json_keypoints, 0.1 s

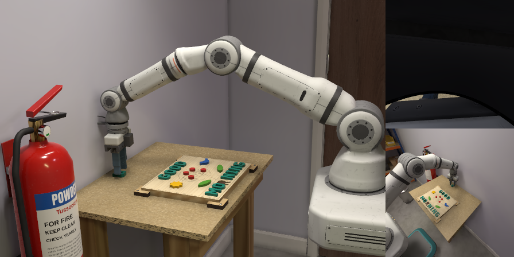R 767 -9 27, 0 -1 -100, 8 -100 1, 39. Base. Camera 92 1282 579, 30 -91 -29, -95 -31 -3
{"arm": {"points": [767.0, -8.3, 147.4, 764.7, 20.7, 27.2, 769.7, -38.4, 27.5]}, "base": [0.0, 0.0, 0.000]}

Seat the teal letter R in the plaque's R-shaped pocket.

{"arm": {"points": [766.1, -8.2, 140.3, 764.1, 20.8, 20.1, 769.0, -38.3, 20.4]}, "base": [0.1, 0.0, 0.000]}
